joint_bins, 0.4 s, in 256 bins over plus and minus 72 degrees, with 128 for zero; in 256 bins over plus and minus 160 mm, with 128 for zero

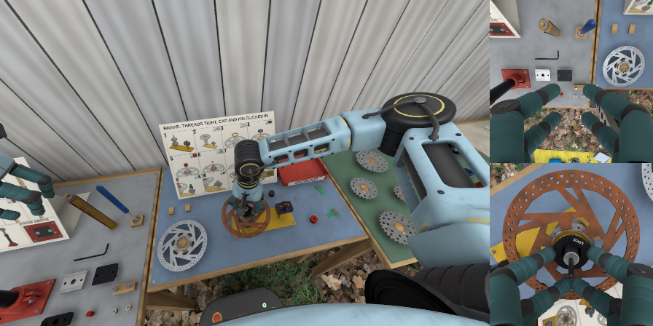R joints 96 32 -112 115 -93 71 -164, 387 -79 884, 0 0 -100, 42 91 0, 33, tips 18 -24 131, 19 25 131, -19 6 126, -19 -6 126. L joints 149 82 -127 119 -73 105 -53, 369 352 1098, 0 0 -100, 0 -100 0, 24, tips 19 20 131, 19 -20 131, -19 -20 131, -19 20 131. Torso joints 700. Base. Camera 129 -16 1397, 64 -14 -76, -21 -98 0

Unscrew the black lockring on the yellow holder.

128 128 128 128 128 128 128 126 128 115 129 128 141 129 128 146 132 128 110 132 128 128 128 128 128 128 128 54 128 128 128 128 128 128 128 128 128 128 128 128 128 128 128 128
